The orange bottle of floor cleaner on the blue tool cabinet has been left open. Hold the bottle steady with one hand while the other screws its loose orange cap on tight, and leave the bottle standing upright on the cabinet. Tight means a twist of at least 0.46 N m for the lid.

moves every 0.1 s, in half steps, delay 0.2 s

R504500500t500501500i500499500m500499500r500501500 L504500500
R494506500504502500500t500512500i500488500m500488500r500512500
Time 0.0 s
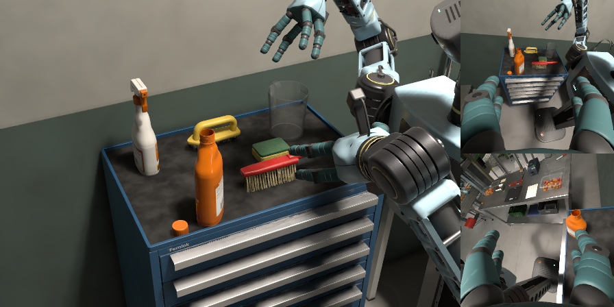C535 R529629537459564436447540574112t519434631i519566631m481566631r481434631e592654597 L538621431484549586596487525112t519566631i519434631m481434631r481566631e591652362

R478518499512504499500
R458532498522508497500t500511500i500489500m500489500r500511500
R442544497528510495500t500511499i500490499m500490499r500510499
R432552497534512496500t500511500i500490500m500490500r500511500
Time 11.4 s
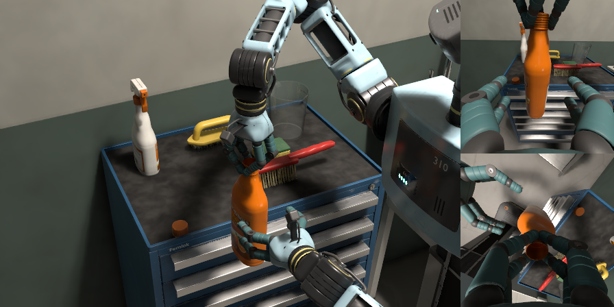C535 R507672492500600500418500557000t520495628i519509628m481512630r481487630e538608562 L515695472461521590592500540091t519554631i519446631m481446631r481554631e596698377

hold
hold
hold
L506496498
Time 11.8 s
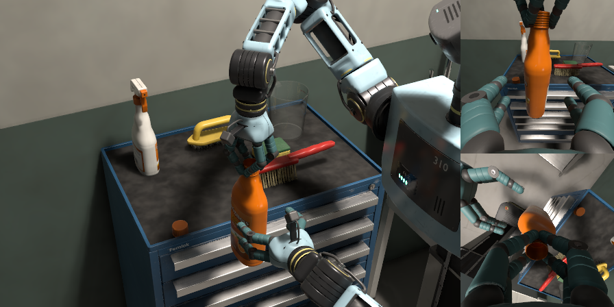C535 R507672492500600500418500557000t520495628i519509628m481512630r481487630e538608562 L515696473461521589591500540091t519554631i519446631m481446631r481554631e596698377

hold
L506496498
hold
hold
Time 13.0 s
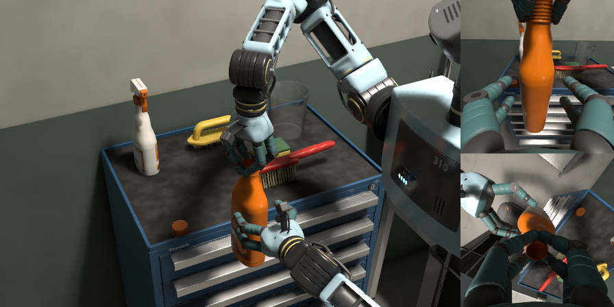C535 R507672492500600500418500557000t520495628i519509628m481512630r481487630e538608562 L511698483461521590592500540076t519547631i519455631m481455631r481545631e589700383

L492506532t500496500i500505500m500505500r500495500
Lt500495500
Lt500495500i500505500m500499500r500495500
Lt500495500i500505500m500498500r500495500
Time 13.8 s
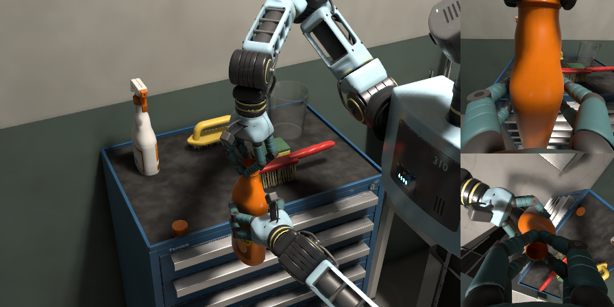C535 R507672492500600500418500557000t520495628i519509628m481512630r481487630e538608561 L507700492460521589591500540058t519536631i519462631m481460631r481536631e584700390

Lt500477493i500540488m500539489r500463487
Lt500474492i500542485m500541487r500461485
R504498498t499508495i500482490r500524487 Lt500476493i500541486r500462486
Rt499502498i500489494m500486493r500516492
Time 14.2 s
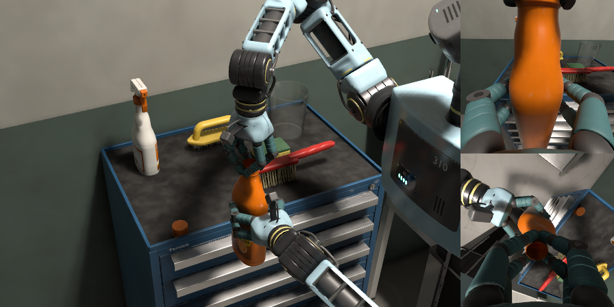C535 R507672492500600500418500557000t520495627i519508628m481511629r481488630e538608561 L507700492460521589591500540051t519532630i519465631m481463631r481532630e584700390

Rt499491502i500503500m500500499r500502498
Rt499484504i500513503m500510502r500491501
Rt499483504i500515503m500512502r500490501
Rt499485502i500515502m500511501r500490501
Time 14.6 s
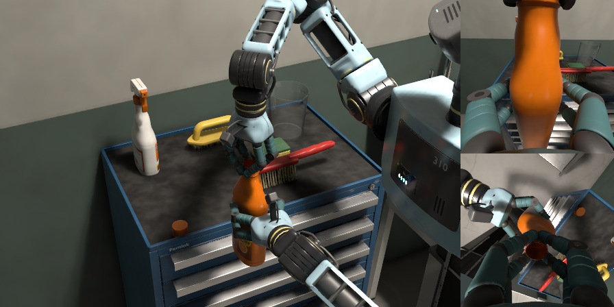C535 R507672492500600500418500557000t520493628i519509628m481512629r481486630e538608561 L507700492460521589591500540051t519532630i519465631m481463631r481532630e584700390

Rt499494501i500507501m500506501r500495501
Rt499500500i500502500m500501500r500499500
R504494500t500495500i500506500m500506500r500494500
R504474500t500490500i500510500m500511500r500489500
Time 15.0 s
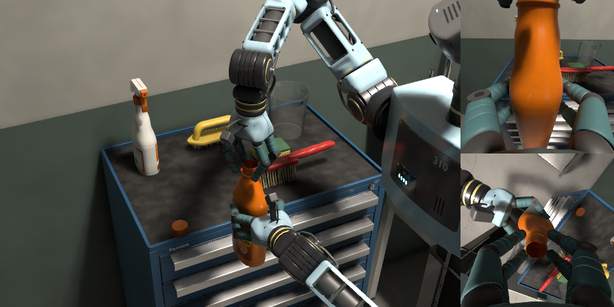C535 R507672492500600500418500557033t519475631i519524631m481523631r481477631e538608562 L507700492461521589591500540051t518532630i519465631m481463631r481532630e584701390

R504448500500496504500m500510500r500490500
R496432506498488510500
R483430515497478516500
R461452530497470522500
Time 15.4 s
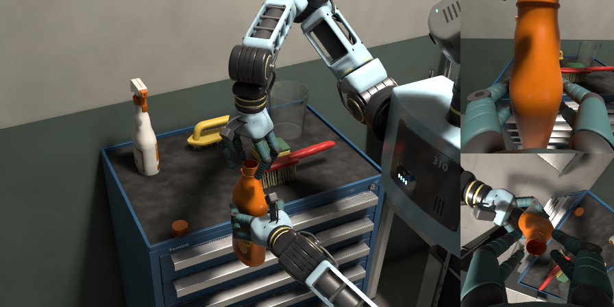C535 R506668492499600500417499556049t518467632i519532631m481532631r481468631e540607562 L507700492461521589591500540051t518532630i519465631m481463631r481532630e584700390

R440478543497466526500
R425504553497464530500
R421518556499464530500
R425536555500464532500
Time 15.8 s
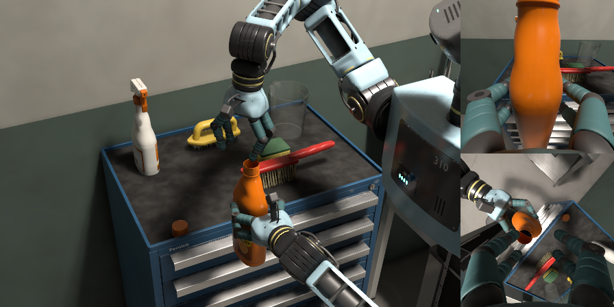C535 R501661496490599497411492545052t518466632i519533631m481534631r481466631e541609566 L507700492461521589591500540051t518532630i519465631m481463631r481532630e584701390

R432552549502462532500
R440570543505462530500
R448582538507462526500e488570539
R454596532511460515500e483560525
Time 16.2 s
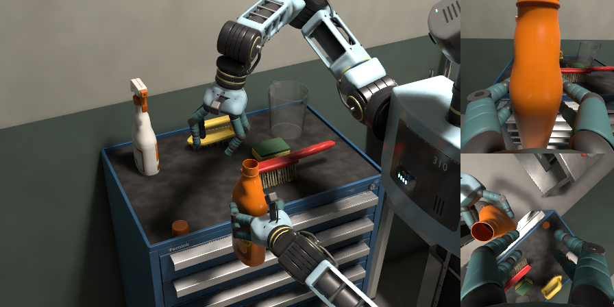C535 R488665505475597492406478527052t518466632i519534631m481534631r481466631e541617575 L507700492461521589591500540051t518532630i519465631m481463631r481532630e584700390

R459606528516460505500e476544507
R461614526518458495500e470528493
R463616524520458491500e465520482
R467618522521458489500
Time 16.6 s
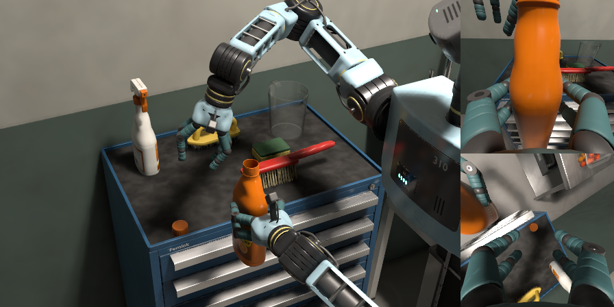C535 R478682511468594491405468502052t518466632i519534631m481534631r481466631e537628579 L507700492461521589591500540051t518532630i519465631m481463631r481532630e584701390

R473618519519458489500
R479614515517460489500
R485606513514464491500
R490592510510470490500
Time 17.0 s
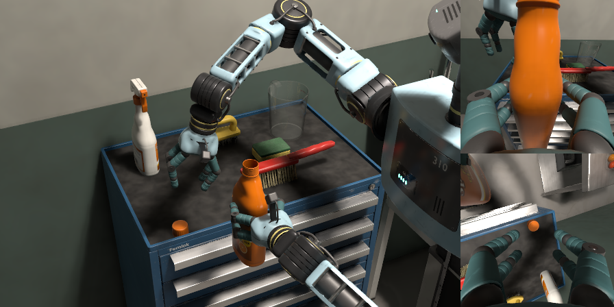C535 R473698514475597494405475480052t518466632i519534631m481534631r481466631e533629576 L507700492460521589591500540051t518532630i519465631m481463631r481532630e584701390

R492576508508478492500
R496550504
R500526502
hold
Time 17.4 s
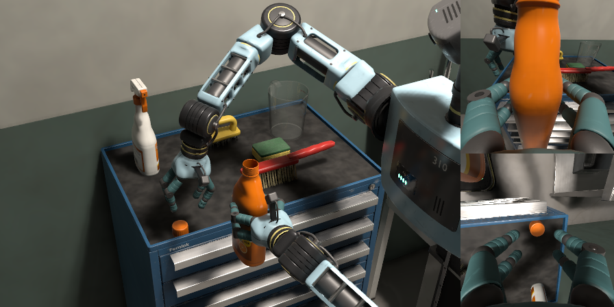C535 R470714516482598497409482462052t518466632i519534631m481534631r481466631e527631572 L507700492460521589591500540051t518532630i519465631m481463631r481532630e584701390

hold
hold
hold
R498510498502500492500t500505500i500495500m500495500r500505500
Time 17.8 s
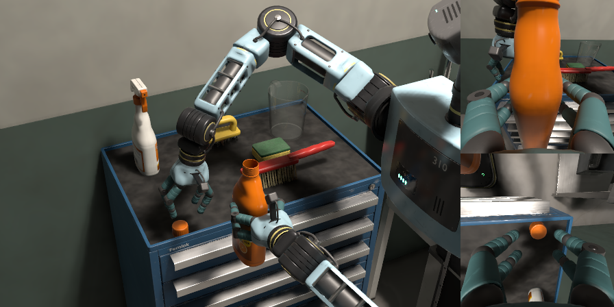C535 R470717516483598498410483460052t518466632i519534631m481534631r481466631e526632570 L507700492461521589591500540051t518532630i519465631m481463631r481532630e584701390

R490524498503500482500
R486538495503500476500t500505500i500495500m500495500r500505500
R484548495503500474500t500505500i500495500m500495500r500505500
R488552495503500480500t500507498i500490498m500490498r500510498
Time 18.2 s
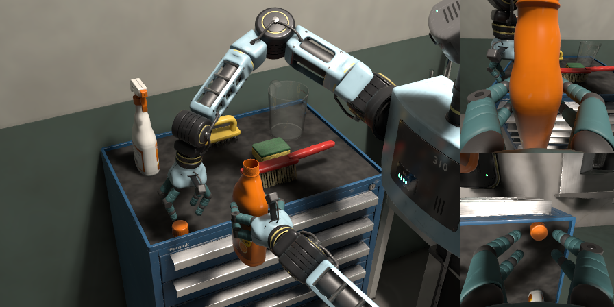C535 R469720517488599499409489460044t518470632i519530631m481530631r481470631e524632568 L507700492461521589591500540051t518532630i519465631m481463631r481532630e584701390

R494552496501500486500t500505500i500495500m500495500r500505500
R498546498t500512500i500488500m500488500r500512500 L506494498
R502538500t500507499i500490498m500490498r500510498
R504524500t500504500i500497500m500497500r500503500
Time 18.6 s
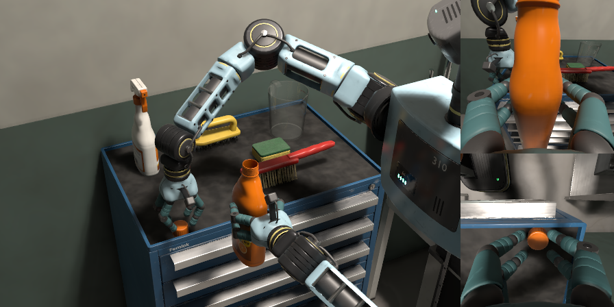C535 R466728516499600500408500460030t519476631i519523631m481523631r481477631e518636561 L507700492461521589591500540051t518532630i519465631m481463631r481532630e584701390

Rt500504499i500495499m500495499r500505499
Rt500514495i500482493m500481493r500519493
Rt500522490i500469484m500468484r500532484
Rt500524488i500466480m500465480r500535480
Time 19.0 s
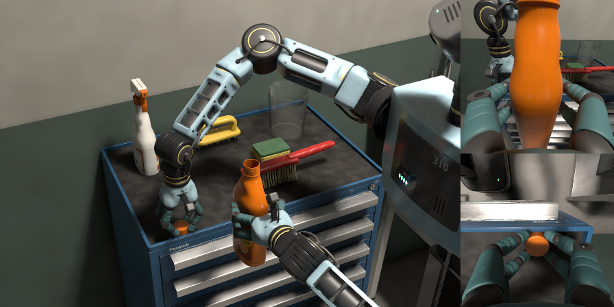C535 R466732516500600500409500460019t519482631i519518631m481518631r481482631e517638559 L507700492461521589591500540051t518532630i519465631m481463631r481532630e584701390

Rt499521490m500467481r500532481
Rt499519491i500469483m500469482
Ri500470483m500470482r500530482
Ri500471484m500470483r500530483
hold
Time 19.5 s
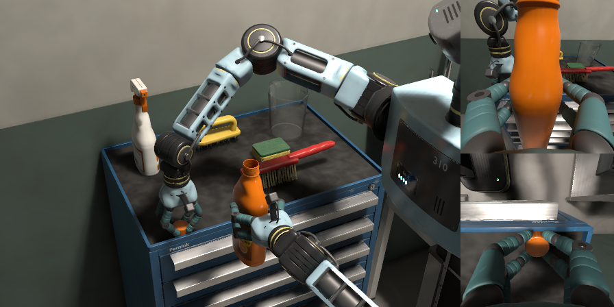C535 R466732516500600500409500460013t520486629i519515630m481515630r481485630e517638559 L507700492461521589591500540051t518532630i519465631m481463631r481532630e584701390

R504496500t499518492
R504472498m500471483
R504442498500498502500
R506408498500496508500
R508386500497494516500
R508370500495492522500e547468554
R508360500493490528500
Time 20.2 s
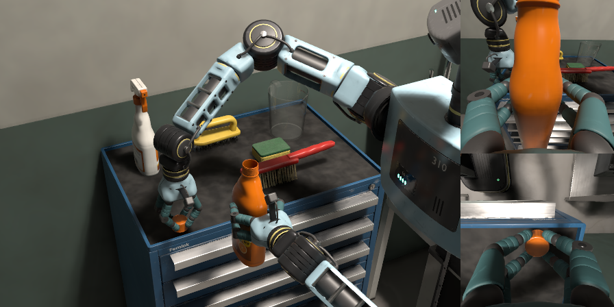C535 R466726516499600500409499459013t520486629i519515630m481515630r481485630e519635561 L507700492461521589591500540051t518532630i519465631m481463631r481532630e584701390

R508356500493490528500
R512354499495488528500
R522354493499488514500
R535356488504488500500
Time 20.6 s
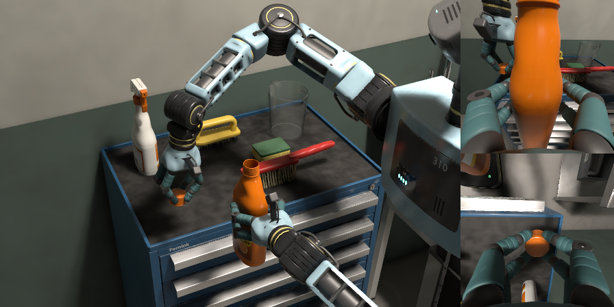C535 R466705516486599495412485455013t520486629i519515630m481515630r481485630e527630571 L507700492461521589592500540051t518532630i519465631m481463631r481532630e584701390

R551362480507490486500
R565368475509490480500
R584380468509490478500t499517492i501472485m501471483r501529483
R598396465509488478500
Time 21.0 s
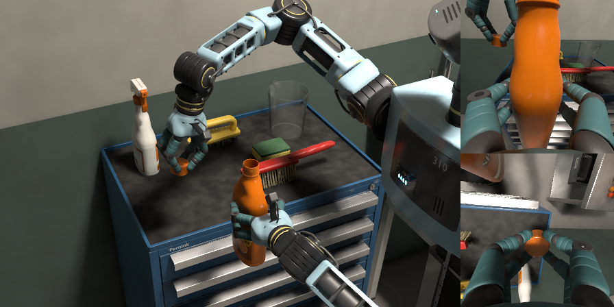C535 R471680514483598495416483449013t520486629i519515630m481515630r481485630e534623573 L507700492461521589591500540051t518532630i519465631m481463631r481532630e584701390

R606422463507488478500
R606448463507490480500i501471485m501470483r501530483
R598472465505492484500
R584488470
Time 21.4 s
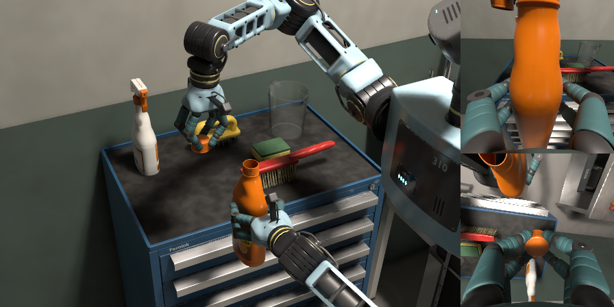C535 R483666510492600498417493444013t520486629i519515630m481515630r481485630e536618571 L507700492461521589591500540051t518532630i519465631m481463631r481532630e584701390

R559496481i501471484m501470482r501530482
R535498490500498496500i501471485m501470483r501530483
Ri501471485m501470483r501530483
Rt498517493i501471485m501470483r501530483
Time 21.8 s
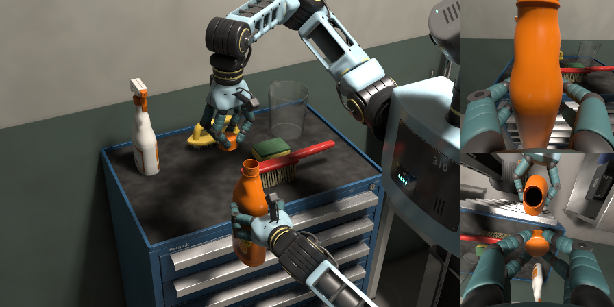C535 R497662505499600500419499441013t520486629i519515630m481515630r481485630e538615570 L507700492461521589591500540051t518532630i519465631m481463631r481532630e584701390

R506498496500500498500i501471484m501471483r501530483
Ri501471484m501471483r501529483
Ri501472484m501471483r501529483
R506498496i501472485m501471484r501529484
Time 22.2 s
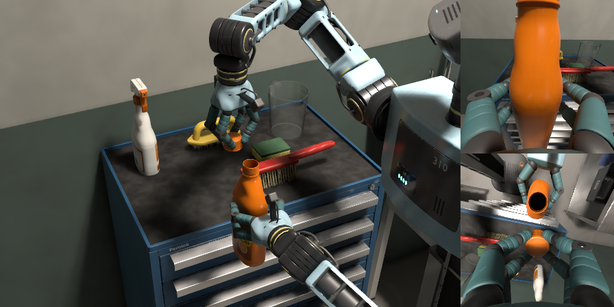C535 R498662505500600500419500441014t519485630i519515630m481515630r481485630e538615570 L507700492461521589591500540051t518532630i519465631m481463631r481532630e584701390

R513498487i501472485m501471484r501529484e492500494
R521500473i501472485m501471484r501529484
R532500457t499517493i501472485m501471484r501529484
R541500448i502472485m501471484r501529484
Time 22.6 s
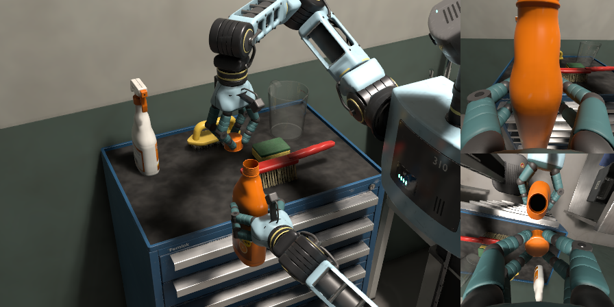C535 R499662504500600500419500441014t519485630i519515630m481515630r481485630e537615569 L507700492461521589591500540051t518532630i519465631m481463631r481532630e584701390

R543496446i502472485m502471484r502529484
R540494450i502473485m502472484r502529484
R532496459i502473485m502472484r502528484
R525498471i502473486m502472484r502528484
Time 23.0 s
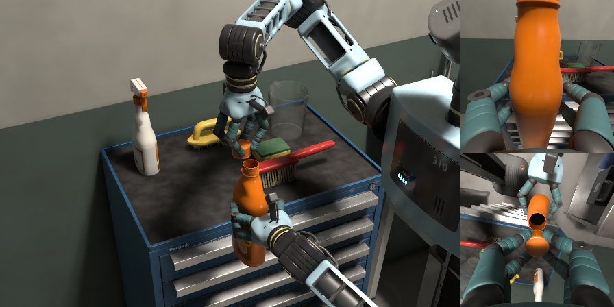C535 R503662497500600501419500441014t519485630i519515630m481515630r481485630e537612566 L507700492461521589591500540051t518532630i519465631m481463631r481532630e584701390

R515502483t499516493i502473486m502472484r502528484 Lt500477495
R510504492i502473486m502472484r502528484
R506506496i502473486m502472484r502528484
R506506498i502473486m502472484r502528484
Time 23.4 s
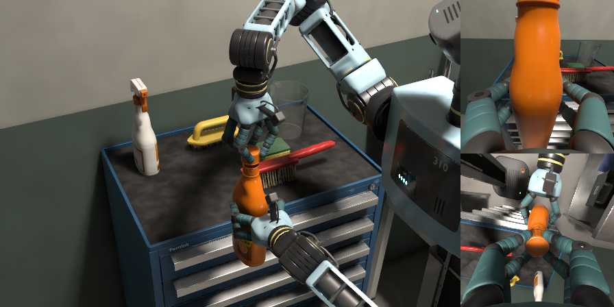C535 R507662492500600500419500441014t519485630i519515630m481515630r481484630e537609562 L507700492461521589591500540051t518532630i519465631m481463631r481532630e584701390

R504508498i502473485m502472484r502529484
R504510498i502473485m502472484r502529484
R504510498i502473485m502472484r502529484
R504510498i502473486m502472484r502529484
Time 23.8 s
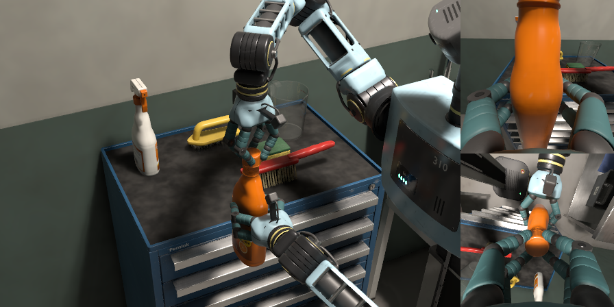C535 R507664492500600500419500441014t519485630i519515630m481515630r481484630e537610562 L507700492461521589591500540052t518533631i519465631m481463631r481532630e584701390

Ri502473485m502472484r502529484
Ri502473485m502472484r502529484
R506504500i502472485m502472484r502529484
Rt498517493i502472485m502472484r502529483
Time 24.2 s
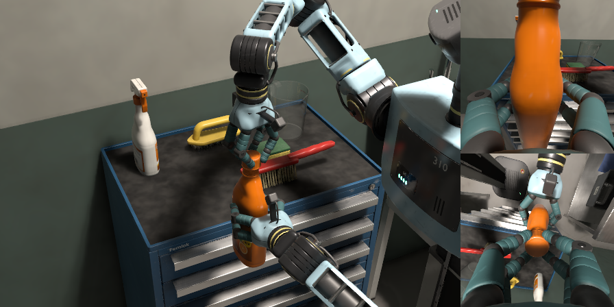C535 R507665492500600500419500441014t519485630i519515630m481515630r481485630e536610562 L507701492461521589591500540052t518533631i519465631m481463631r481532630e584701390

Ri502472485m502472484r502529483
Ri502472485m502472484r502529483
R504502498i502473486m502472484r502529484
R504498498i502473485m502472484r502529484
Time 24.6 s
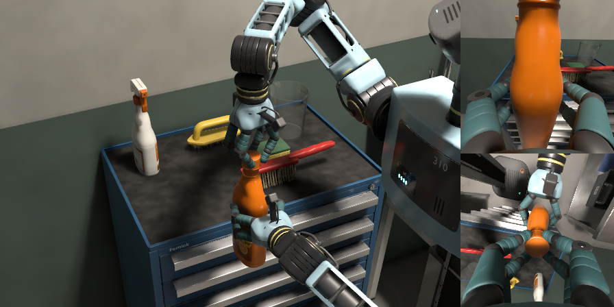C535 R507665492500600500419500441014t519485630i519515630m481515630r481485630e537610563 L507701492461521589591500540052t518533631i519465631m481464631r481532630e584701390

R504494498i502473485m502472484r502529484
R502494498i502473485m502472484r502529484
R500496496i502473486m502472484r502529484
Ri502473486m502472484r502529484
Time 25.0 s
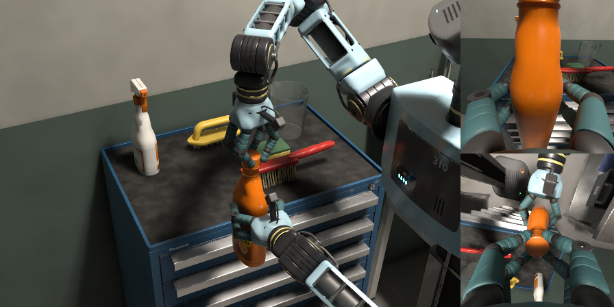C535 R507664492500600500419500441014t519485630i519515630m481515630r481485630e537610562 L507700492461521589591500540052t518533631i519465631m481464631r481532630e584701390

R504498494i502472485m502472484r502529484
R508498494i502473485m502472484r502529484
R510498496i502473485m502472484r502529484
R512498501i502473486m502472484r502529484
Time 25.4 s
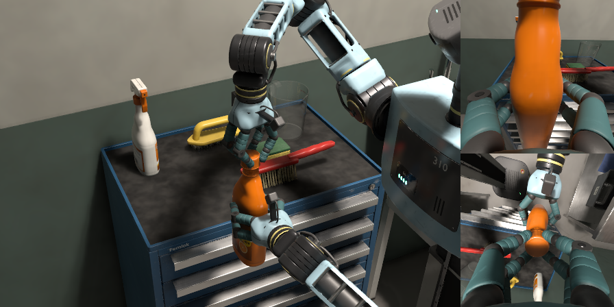C535 R507664491500600500419500441014t519485630i519515630m481515630r481485630e536610562 L507700492461521589591500540052t518533631i519465631m481463631r481532630e584701390

Ri502473486m502471484r502529484
R508500504i502473485m502471484r502529484
R508500504i502473485m502471484r502529484
R506500504i502473485m502471484r502529484
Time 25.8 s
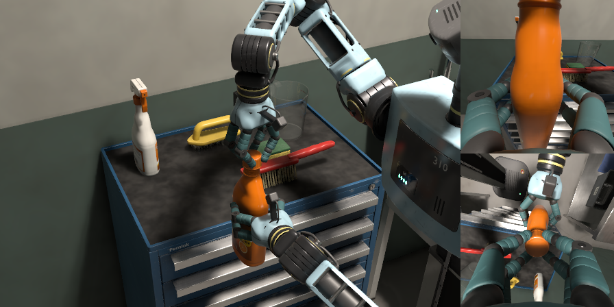C535 R508664491500600500419500441014t519485630i519515630m481515630r481485630e537610562 L507700492461521589591500540052t518533631i519465631m481464631r481532631e584701390

R504498504i502473486m502471484r502529484
R500498504i502473486m502471484r502529484
R498498502i502473485m502471484r502529484
R498500498i502473485m502471484r502529484
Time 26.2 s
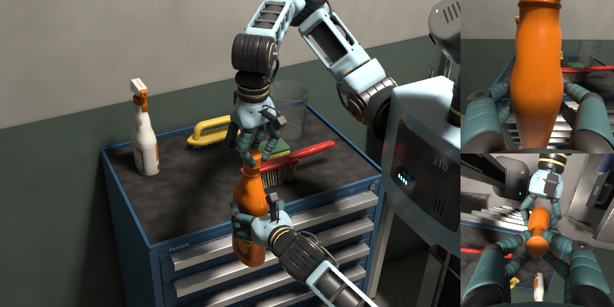C535 R508664492500600500419500441014t519485630i519515630m481515630r481485630e537610563 L507700492460521589591500540052t518533631i519465631m481464631r481532631e584701390

R498500496i502473485m502471484r502529484
R500500494i502473486m502471484r502529484
R502498492i502473486m502471484r502529484
R504498492i502473485m502471484r502529484
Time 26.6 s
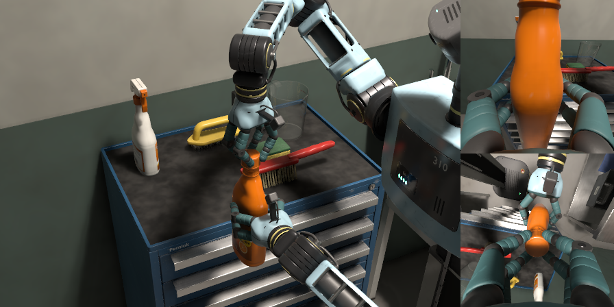C535 R507665492500600500419500441014t519485630i519515630m481515630r481485630e536610563 L507700492461521589591500540052t518533631i519465631m481464631r481532631e584701390

R506498494i502473485m502471484r502529484
R508502496i502473485m502471484r502529483
R508506500i502473485m502471483r502529483
R508506502i502473485m502471483r502529483
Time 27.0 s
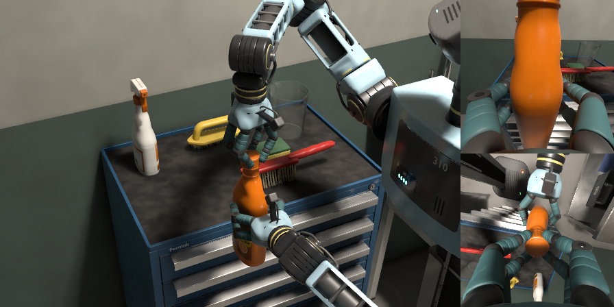C535 R507665491500600500419500441014t519485630i519515630m481515630r481485630e536610562 L507700492461521590591499540051t518533631i519465631m481464631r481533631e584701390

Ri502472485m502471483r502529483 Li499540486m499538487r499462485
R506500500i502472485m502471483r502529483
Ri503472485m502471483r502529483
Ri503472485m502471483r502529483
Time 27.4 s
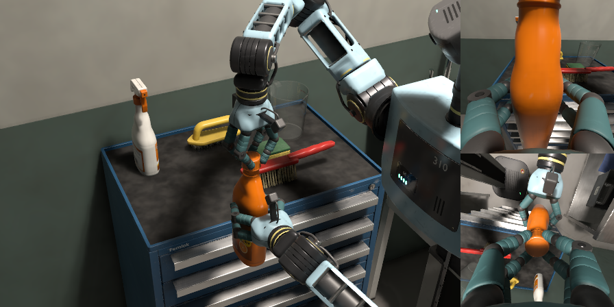C535 R507666492500600500419500441014t519485630i519515630m481515630r481485630e536610563 L507700492461521590591500540051t518533631i519465631m481464631r481533631e584701390

Ri503473485m502471483r502529483
Rt499518492i502470483m502469482r502531481
R504504498t499520491i502469482m502468480r502533480 Li499539486m499538487r499462486
R504512498i502468481m502467480r502533479 Li499539486m499538487r499462486
R504516498i502468481m502467480r502533479 Li499540486m499538487r499462485
R504514498500504500500i502468481m502467479r502533479 Li499540486m499538487r499462485
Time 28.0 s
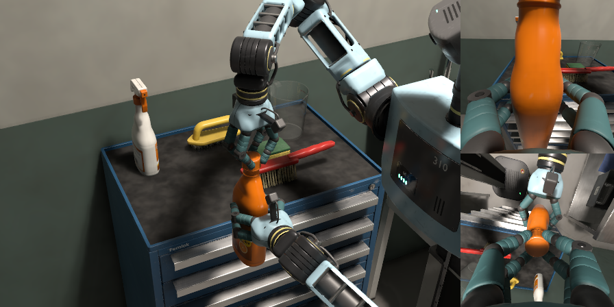C535 R507666492500600500419500441014t519485630i519515630m481515630r481485630e536610563 L507700492461521589591500540051t518533631i519465631m481464631r481533631e584701390

R506510498500528500500i502468481m502467479r502533479 Li499540486m499538487r499462485
R506506498500558502500i503468481m502467479r502533479 Li499540486m499538487r499462486
R506502498500594502500i503468481m502467480r502533479e510486492 Li499540486m499538487r499462485
R506500498500620502500i503468481m503467480r502533479e506490494 Li499539486m499538487r499462485
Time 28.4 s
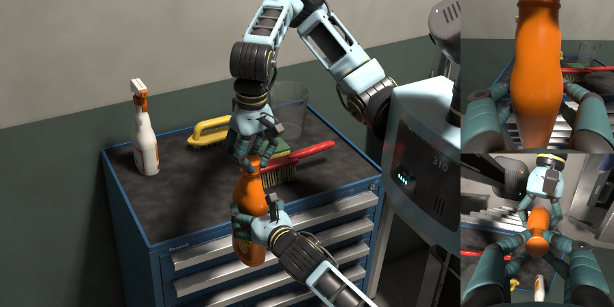C535 R507668492500600500415500447013t519485630i519515630m481515630r481485630e536610562 L507700492461521589591500540052t518533631i519465631m481464631r481533631e584701390

R504500498500638500500i503469481m503468480r503533479e500496496 Li499540486m499538487r499462485
R504500500498646500500i503469481m503468480r503533479e500496496 Li499540486m499538487r499462485
R504500500498650500500i503469481m503468480r503533479e498500498 Li499540486m499538487r499462485
R504498500500650500500i503469481m503468480r503533479e500498498 Li499540486m499538487r499462485
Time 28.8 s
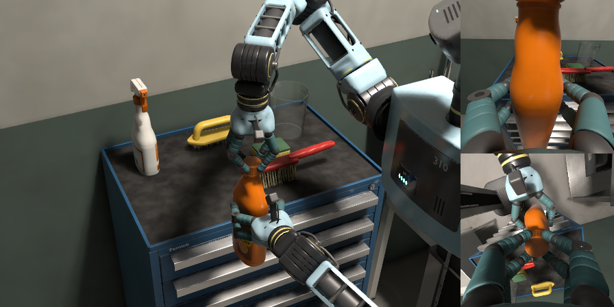C535 R507669492500600500400500498013t519485630i519515630m481515630r481485630e537609562 L507700492461521590592500540051t518533631i519465631m481464631r481533631e584701390

R506498498500650500500i503469482m503468480r503533479e498500496 Li499540486m499538487r499462485
R506498498500650500500i503469482m503468480r503533479e496502496 Li499540486m499538487r499462485
R504498498500650500500i503469482m503467480r503533479e498498496 Li499540486m499538487r499462485
R504500498500652500500i503469482m503467480r503533479e496502496 Li499540486m499538487r499462485
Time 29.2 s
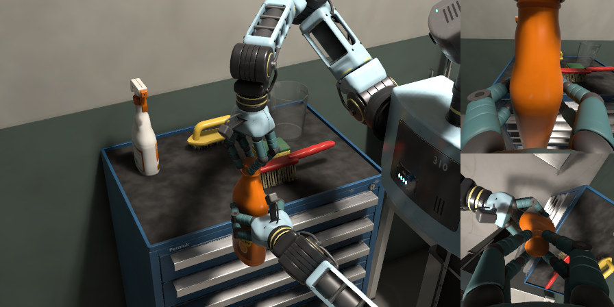C535 R507669492500600500430500571013t519485630i519515630m481515630r481485630e538608562 L507700492461521590592499540051t518533631i519465631m481464631r481533631e584701390

R504500498500652500500t498519491i503469481m503467480r503533479e498498494 Li499540486m499538487r499462485
R504500498500652500500i503469481m503467480r503533479e496500496 Li499540486m499538487r499462485
R504498498500650500500i503469482m503467480r503533479e496500496 Li499540486m499538487r499462485
R506498498500650500500i503469481m503467479r503533479e498498494 Li499540486m499538487r499462485
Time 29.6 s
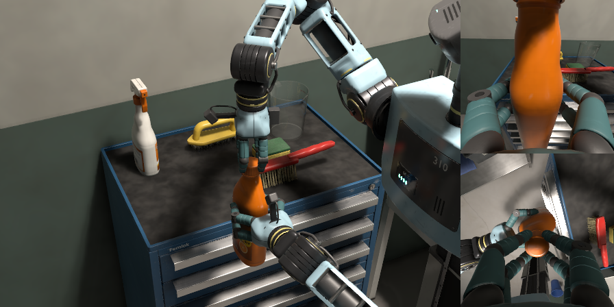C535 R507669492500600500504500600013t519485630i519515630m481515630r481485630e538609562 L507700492461521590592499540051t518533631i519465631m481464631r481533631e584701390

R506500498500650500500i503469481m503467479r503533479e496500496 Li499540486m499538487r499462485
R506498498500650500500i503469481m503467479r503533479e498498494 Li499540486m498538487r499462485
R504498498500650500500i503469481m503467479r503533479e496500496 Li499540486m498538487r499462485
R504500498500650500500i503469481m503467479r503533479e496500496 Li498540486m498538487r499462485
